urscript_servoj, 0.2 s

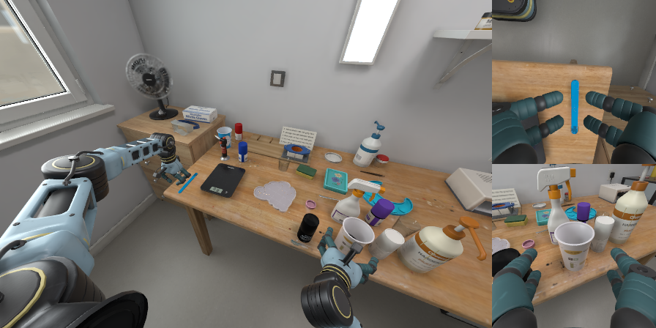R joints -3 19 -47 129 130 88 -26, 442 -152 126, 83 -35 -42, -39 -92 0, 104, tips 19 -60 131, 19 60 131, -19 60 131, -19 -60 131. L joints 82 62 -101 53 -82 74 82, 507 543 65, 0 0 -100, -4 100 0, 25, tips 19 21 109, 19 -21 109, -19 -21 109, -19 20 109. Torso joints 657. Base. Head 23 39. Camera 132 35 618, 71 30 -63, 39 -92 0
servoj([-0.0498, 0.3273, -0.8124, 2.2476, 2.2657, 1.5294, -0.4586]) # right
rq_move(17) # right
set_thumb([0.019, -0.060, 0.131]) # right
set_index([0.019, 0.060, 0.131]) # right
set_middle([-0.019, 0.060, 0.131]) # right
set_ring([-0.019, -0.060, 0.131]) # right
servoj([1.4342, 1.0767, -1.7610, 0.9178, -1.4301, 1.2845, 1.4370]) # left
rq_move(197) # left
set_thumb([0.019, 0.021, 0.109]) # left
set_index([0.019, -0.021, 0.109]) # left
set_middle([-0.019, -0.021, 0.109]) # left
set_ring([-0.019, 0.020, 0.109]) # left
set_torso([0.657])
set_base([0.000, 0.000, 0.0000])
set_head([0.4003, 0.6805])

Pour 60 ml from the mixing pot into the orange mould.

servoj([-0.0422, 0.3348, -0.7919, 2.2273, 2.2874, 1.5076, -0.4506]) # right
rq_move(18) # right
rq_move(196) # left
set_ring([-0.019, 0.021, 0.109]) # left
set_base([0.000, 0.000, -0.0001])
set_head([0.3987, 0.6807])
